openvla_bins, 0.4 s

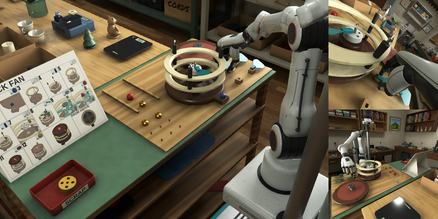R 276 -191 1576, -2 75 66, -75 -45 49, 9, tips 21 44 176, 30 88 178, 2 62 106, -14 57 94, -30 56 84. Base. Camera 883, -3 -78 -62

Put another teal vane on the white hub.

128 128 128 128 128 128 0 128 135 128 129 120 129 128 128 128 127 128 128 128 128 128 128 128 128
